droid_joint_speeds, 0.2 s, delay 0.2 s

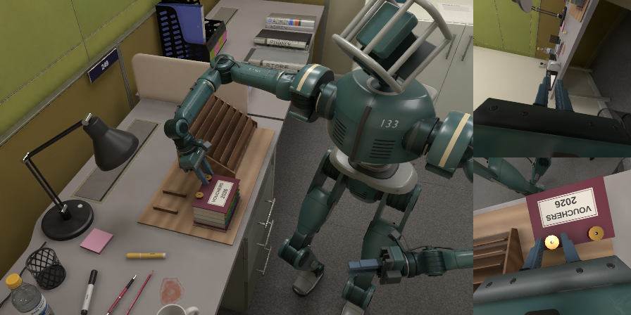R joints 85 87 -97 100 113 -83 -103, 346 -407 120, -16 40 -90, 93 37 0, 35. L joints 50 75 -101 127 -100 -29 61, 377 139 130, 64 -77 -8, -5 7 -100, 13. Torso joints 350. Base. Camera 1007 264 1047, -58 -47 -67, -62 78 -2

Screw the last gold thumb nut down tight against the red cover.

[-0.05, 0.08, 0.15, 0.47, -0.66, 0.09, -1.45, 0.68, 0.00, 0.00, 0.00, 0.00, 0.00, 0.00, 0.00, 0.88, 0.000, 0.000, 0.000, 0.00]
